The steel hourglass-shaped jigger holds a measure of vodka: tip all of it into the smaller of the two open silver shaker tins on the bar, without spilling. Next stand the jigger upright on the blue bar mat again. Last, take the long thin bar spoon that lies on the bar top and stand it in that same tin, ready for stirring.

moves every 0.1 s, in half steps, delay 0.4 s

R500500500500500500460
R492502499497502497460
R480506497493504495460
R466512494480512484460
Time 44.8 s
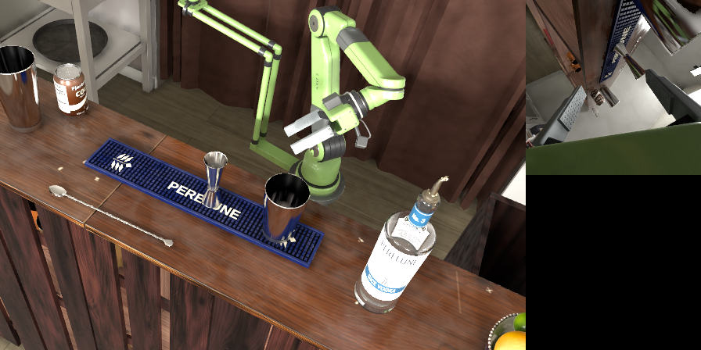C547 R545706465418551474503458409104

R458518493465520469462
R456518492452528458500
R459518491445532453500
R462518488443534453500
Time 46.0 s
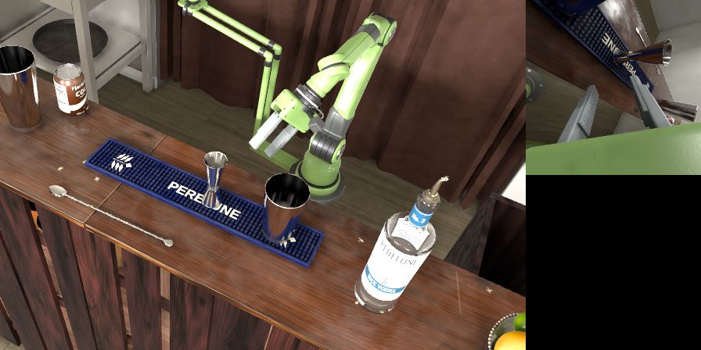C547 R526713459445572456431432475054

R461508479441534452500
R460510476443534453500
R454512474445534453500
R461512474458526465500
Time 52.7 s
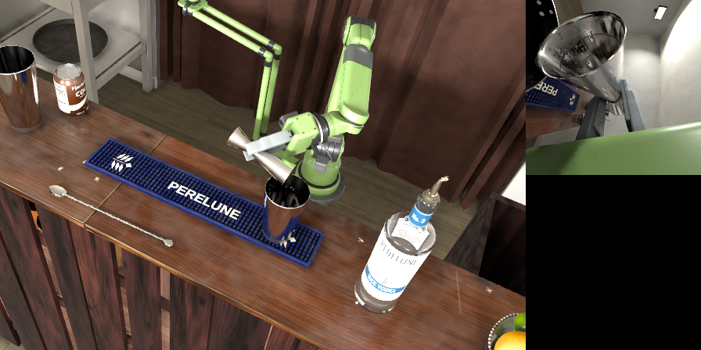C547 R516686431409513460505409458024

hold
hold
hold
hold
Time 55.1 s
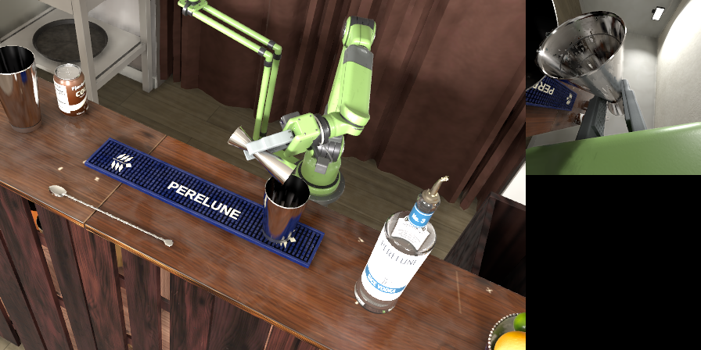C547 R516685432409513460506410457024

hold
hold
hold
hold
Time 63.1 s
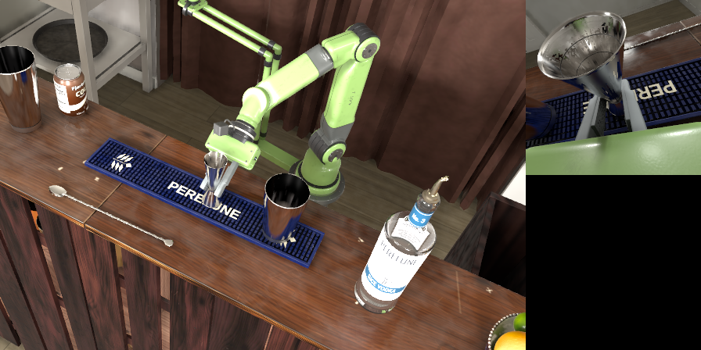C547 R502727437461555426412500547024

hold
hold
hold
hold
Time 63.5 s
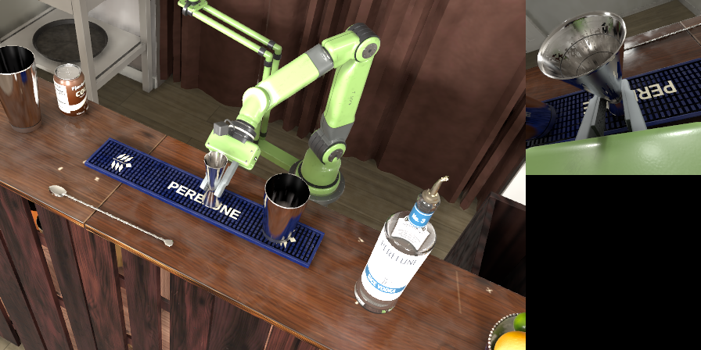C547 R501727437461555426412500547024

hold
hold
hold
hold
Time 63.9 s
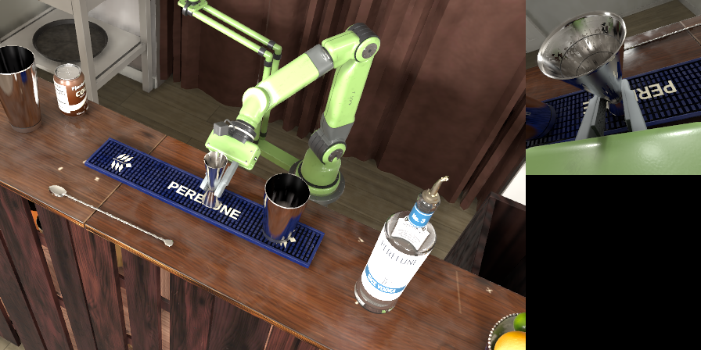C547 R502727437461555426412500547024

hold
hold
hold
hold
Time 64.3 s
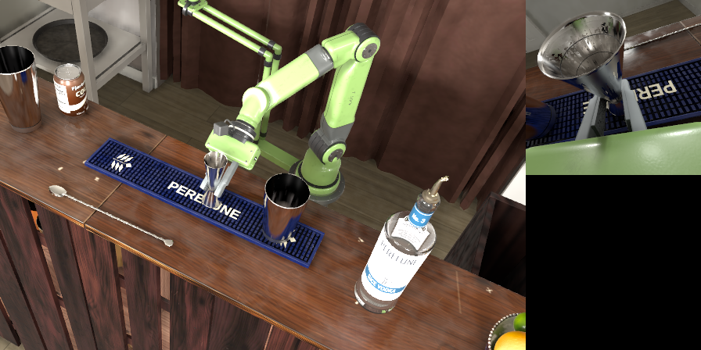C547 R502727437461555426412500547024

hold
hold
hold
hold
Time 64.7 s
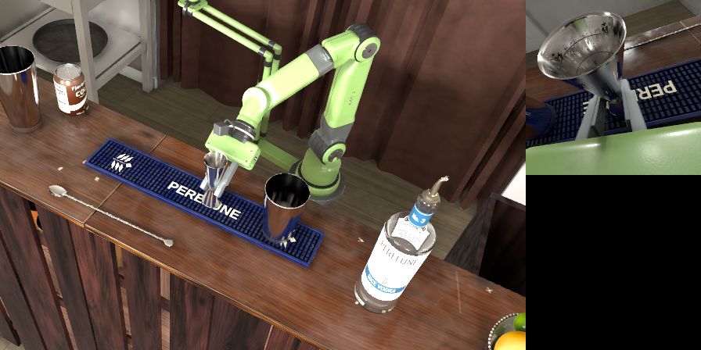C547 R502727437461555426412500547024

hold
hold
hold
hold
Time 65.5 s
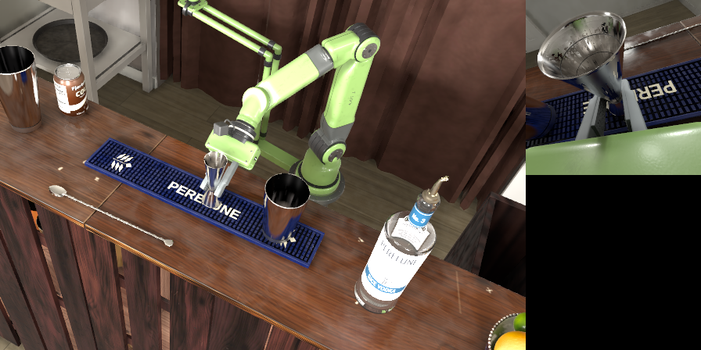C547 R502727437461555426412500547024

hold
hold
hold
hold
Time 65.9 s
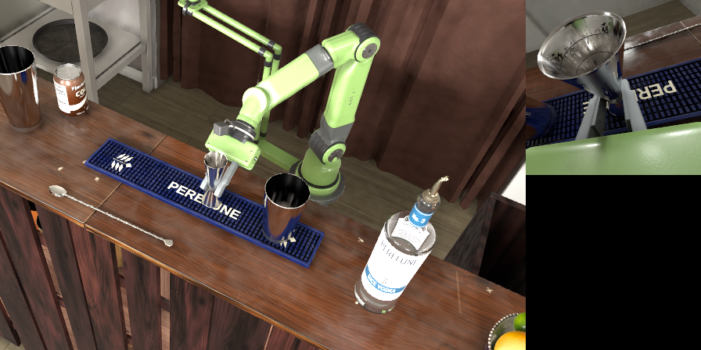C547 R502727437461555426412500547024

hold
hold
hold
hold
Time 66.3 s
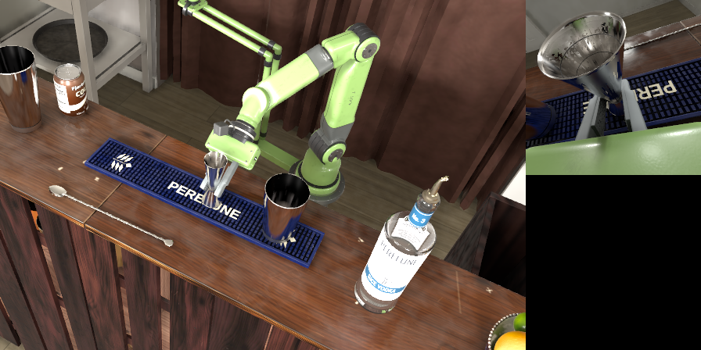C547 R502727437461555426412500547024

hold
hold
hold
hold
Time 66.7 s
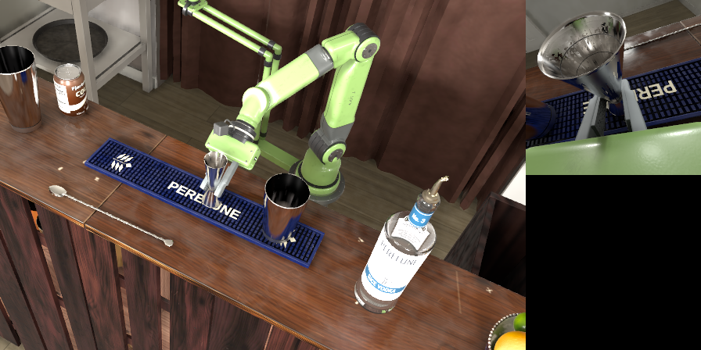C547 R502727437461555426412500547024

hold
hold
hold
hold
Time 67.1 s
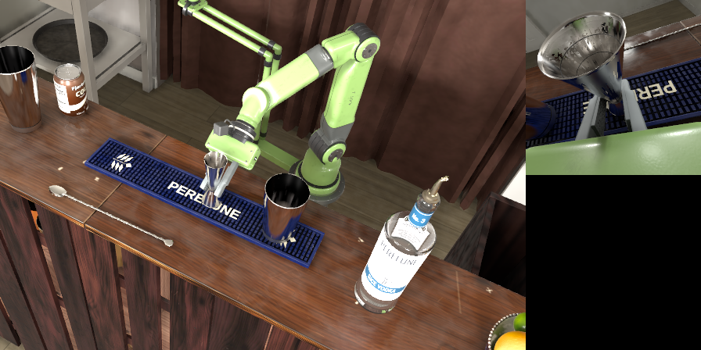C547 R502727437461555426412500547024

hold
hold
hold
hold
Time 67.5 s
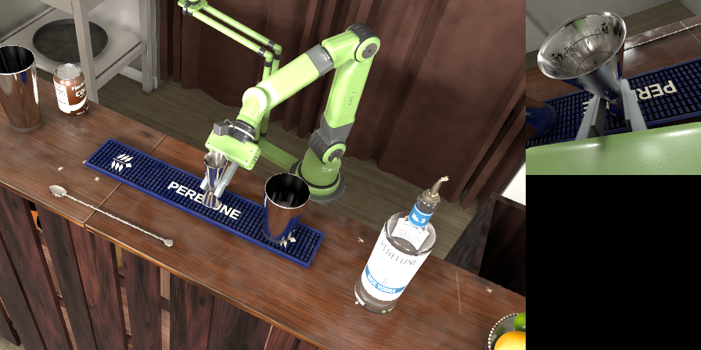C547 R502727437461555426412500547024

hold
hold
hold
hold
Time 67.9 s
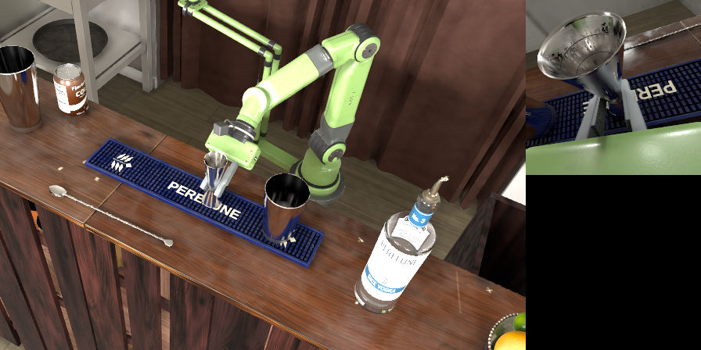C547 R502727437461555426412500547024

hold
hold
hold
hold
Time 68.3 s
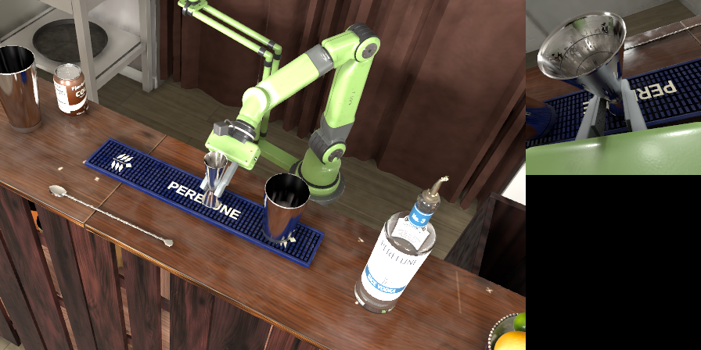C547 R502727437461555426412500547024

hold
hold
hold
R500500500500500500530
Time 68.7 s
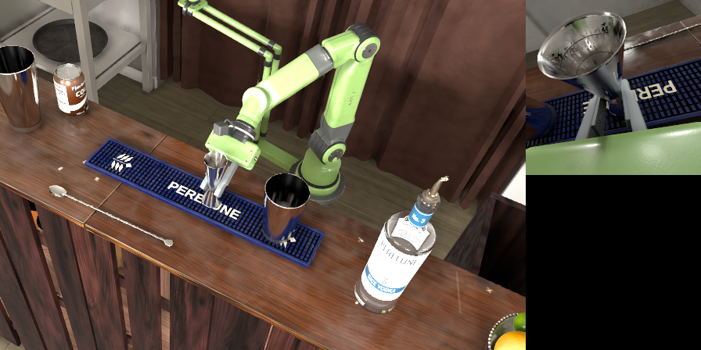C547 R502727437461555426412500547024

hold
hold
hold
hold
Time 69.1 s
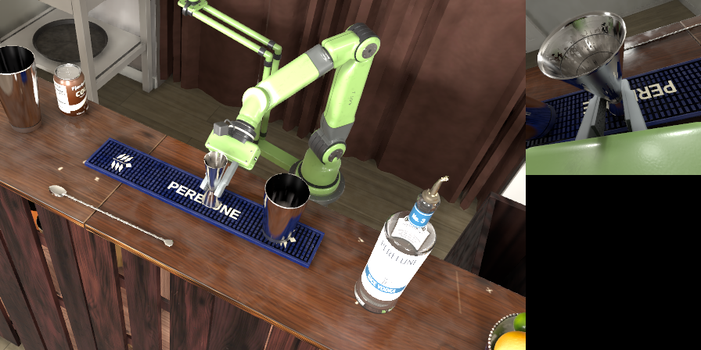C547 R501727437461555426412500547024

hold
R501498503
R508490514
R515480529
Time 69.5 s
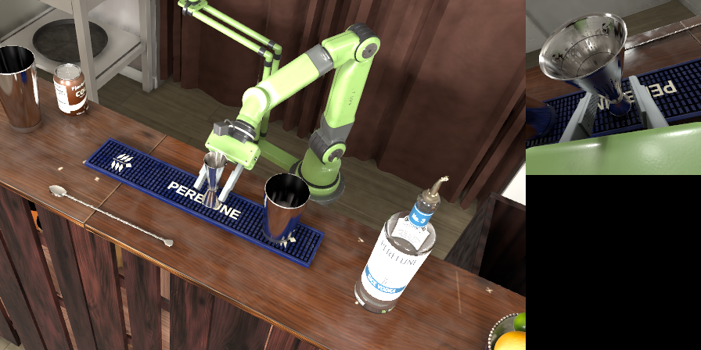C547 R501727437461555426412500547054

R523464552
R520450572501502498500
R490450582504510495500
R451462573510516491500
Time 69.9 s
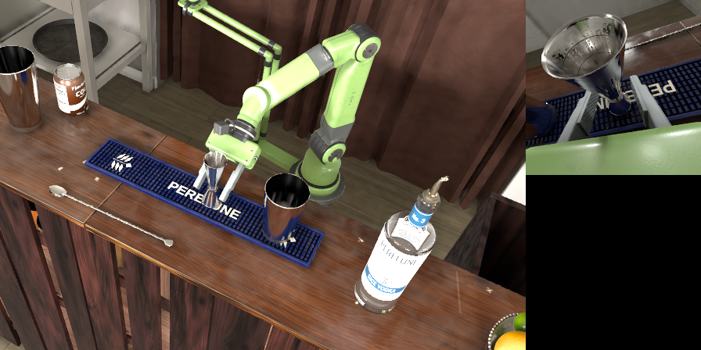C547 R502726438461555426412500547054

R415482543513522488500
R398498508514526486500
R395510477513528488500
R398514464513528488460
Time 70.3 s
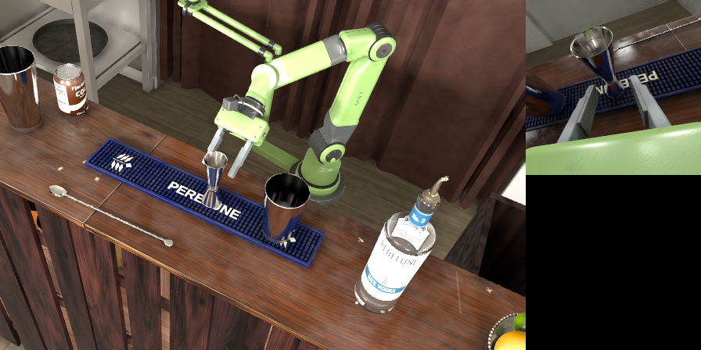C547 R503717452459556428413501550054

R401518456513528488460
R403522452513528488460
R405522451515528489460
R408522450513528488469
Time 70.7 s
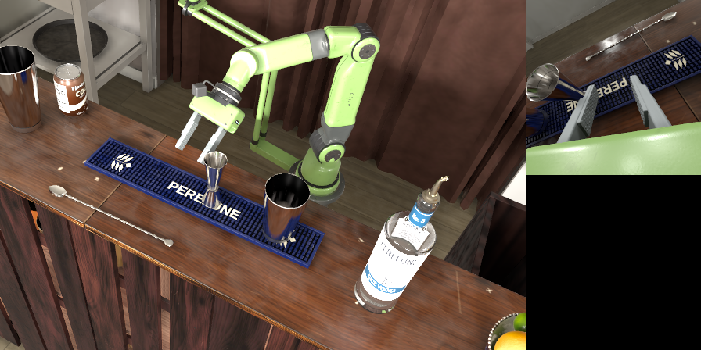C547 R484717453454566441423503564054

R407522447513526488500
R407526446511524489500
R411530442509516493500
R415534442505510498500
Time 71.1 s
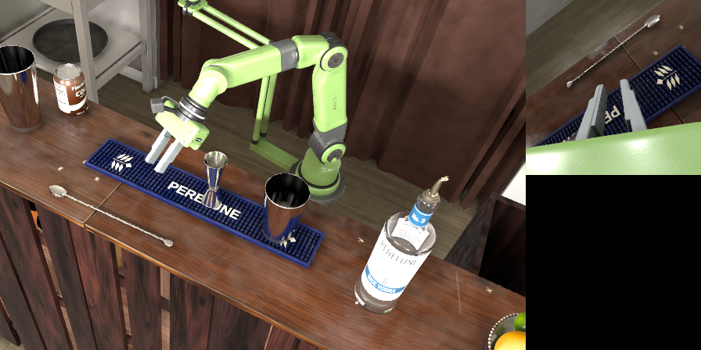C547 R466721444451576457436502577010

R438540455
R459544472
R482534487
R493522495
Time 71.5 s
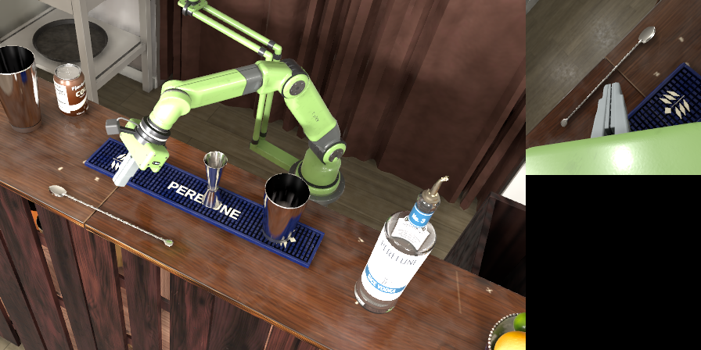C547 R448727433451582470448500585000

hold
hold
R500500500
hold
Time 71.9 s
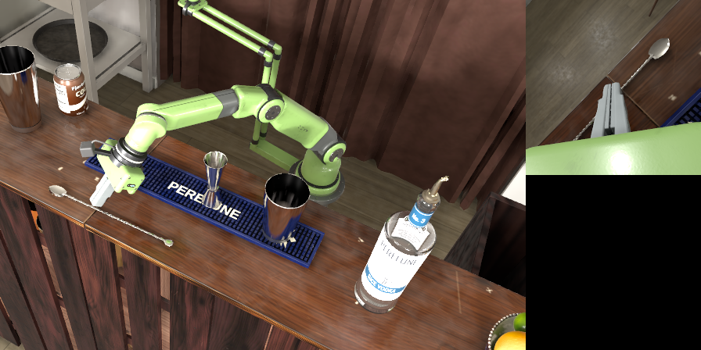C547 R441734428451582471449499586000

R500500500
hold
hold
hold
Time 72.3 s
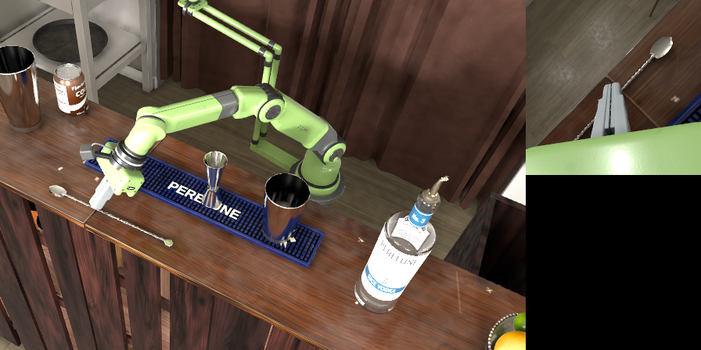C547 R441735428450582471449499586000

hold
hold
hold
hold
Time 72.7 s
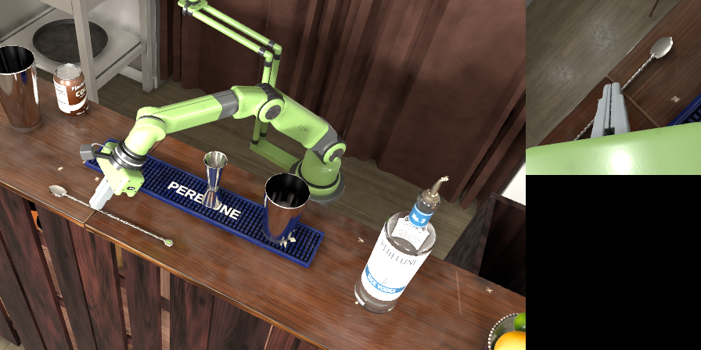C547 R441735428450582471449499586000

hold
hold
hold
hold
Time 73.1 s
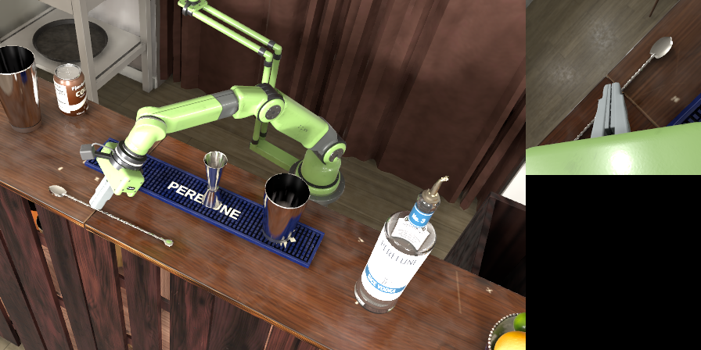C547 R441735428450582471449500586000

hold
hold
hold
hold
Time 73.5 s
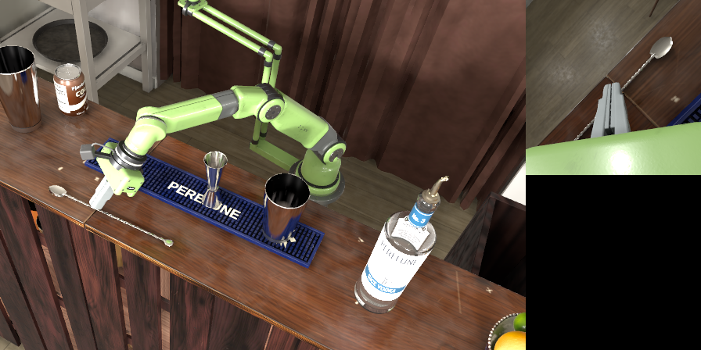C547 R441735428450582471449499586000

hold
hold
hold
hold
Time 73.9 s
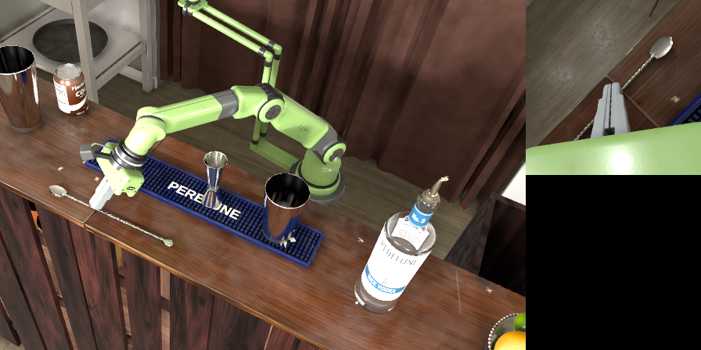C547 R441735428450582471449499586000

hold
hold
hold
hold
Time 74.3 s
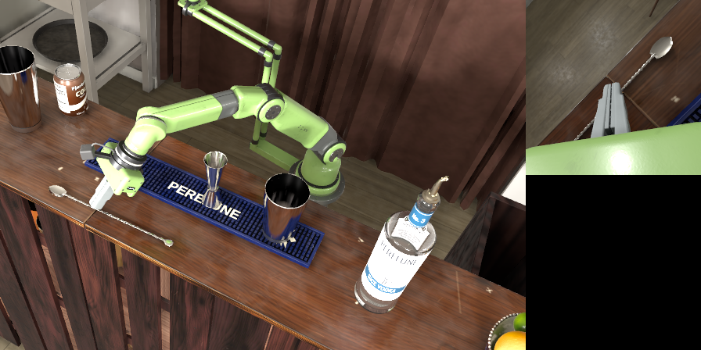C547 R441735428450582471449500586000

hold
hold
hold
hold
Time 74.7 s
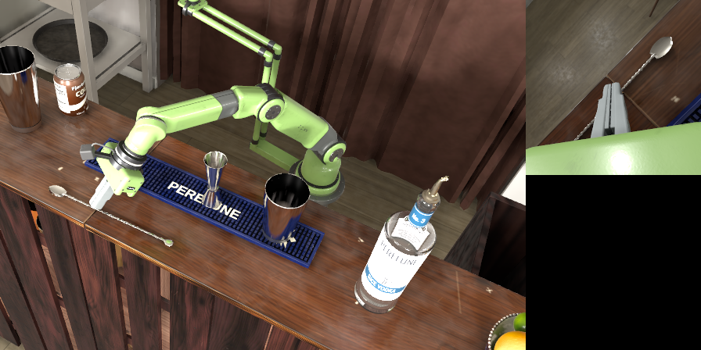C547 R441735428450582471449500586000

hold
hold
hold
hold
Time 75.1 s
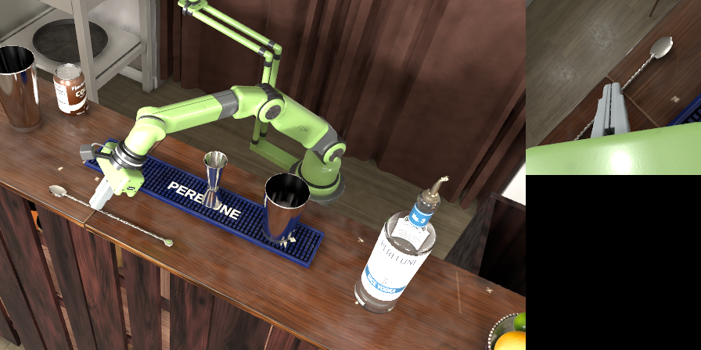C547 R441735428450582471449499586000

hold
R500504500
R500510500
R500512500
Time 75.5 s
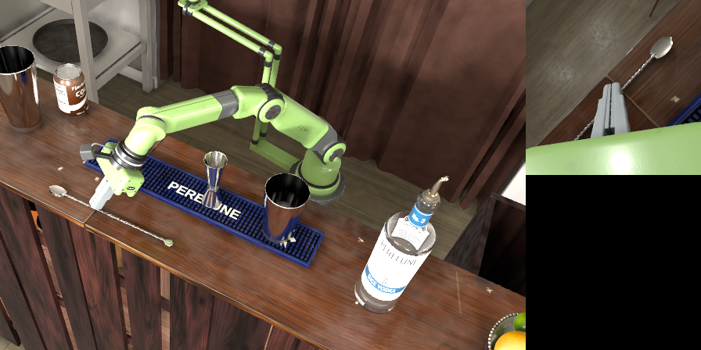C547 R441735428450582471449500586000

R501512498
R501512498
R500512500
R500512500
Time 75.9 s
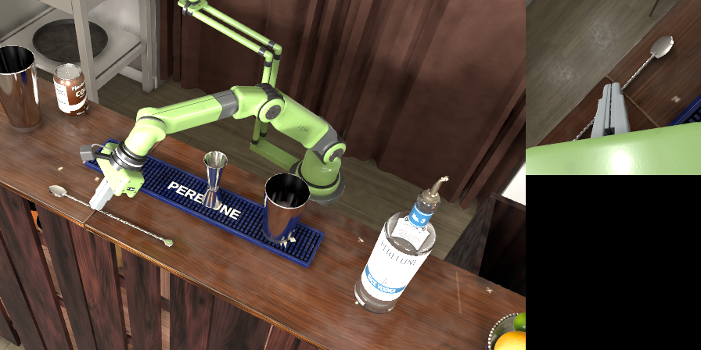C547 R441736428450582471449500586000

R500512500
R500512500
R500500500
hold
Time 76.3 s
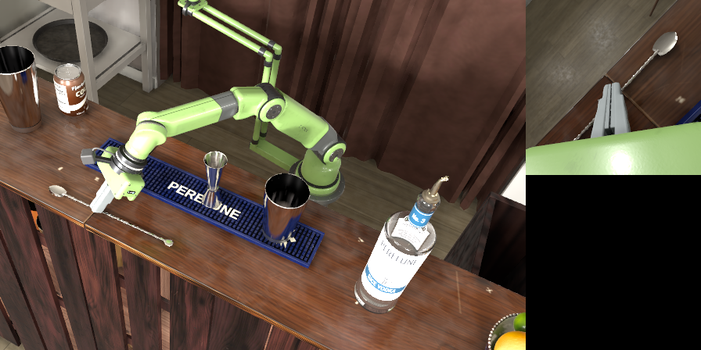C547 R441738428450582471449499586000

hold
hold
hold
hold
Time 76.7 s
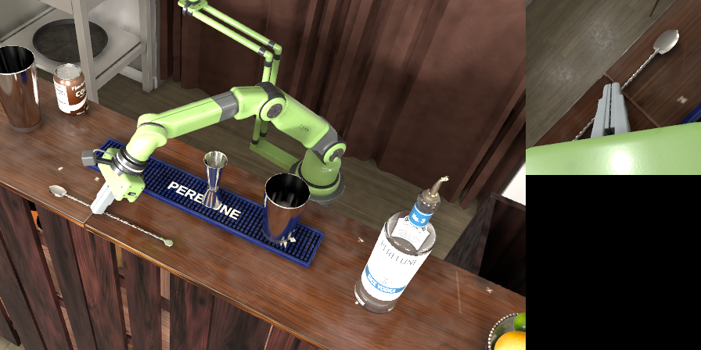C547 R441739428450582471449500586000

R498502499
R500502500
R509502505
R521502512
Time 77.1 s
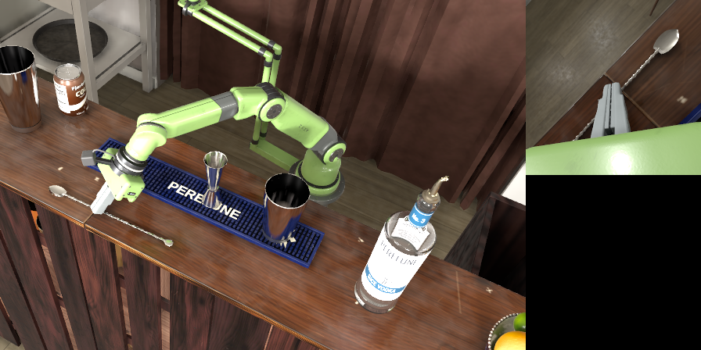C547 R441739428450582471449500586000

R535502520
R541502522
R541502522
R532500517
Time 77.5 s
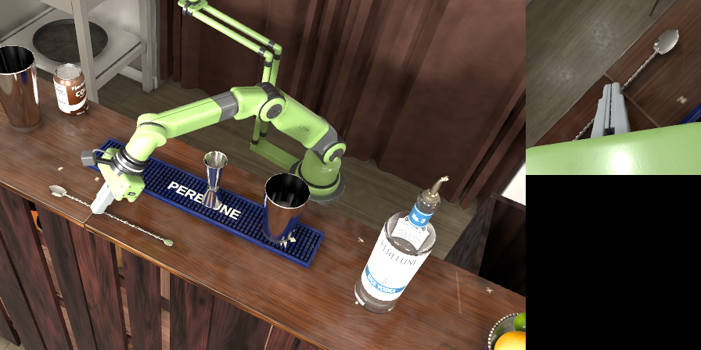C547 R442739429450582471449499586000

R520490510
R507478503
R500478500
R498488499
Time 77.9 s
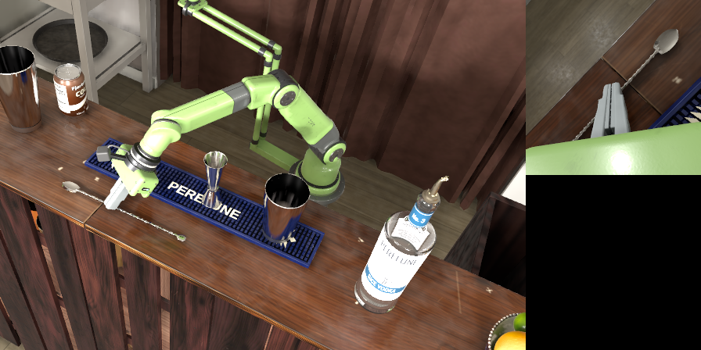C547 R449739433450581471449499586000

hold
hold
hold
hold
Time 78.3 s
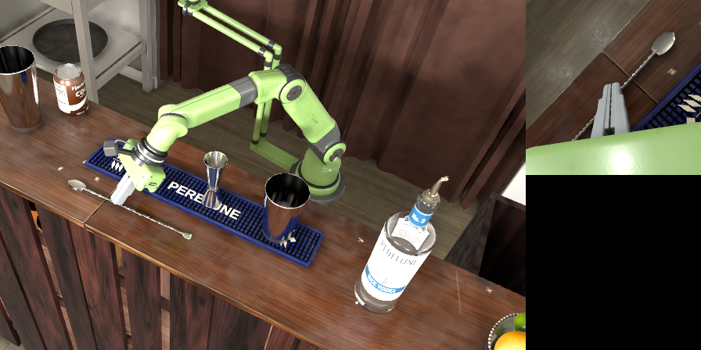C547 R451736433450582471449500586000

hold
hold
hold
hold
